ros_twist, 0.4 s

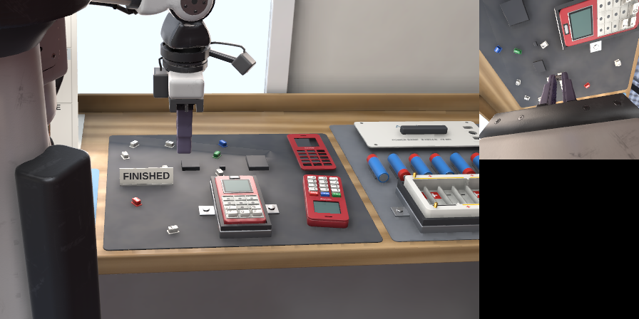R 725 72 68, 1 0 -100, -86 -52 -1, 12. Base. Camera -142 -391 554, 82 35 -46, 42 -91 5

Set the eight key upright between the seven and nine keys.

twist: {linear: {x: -0.084, y: -0.169, z: 0.000}, angular: {x: -0.02, y: 0.00, z: 2.07}}
gripper: {position: 0.010}
cmd_vel: {linear: {x: 0.000, y: 0.000}, angular: {z: 0.000}}
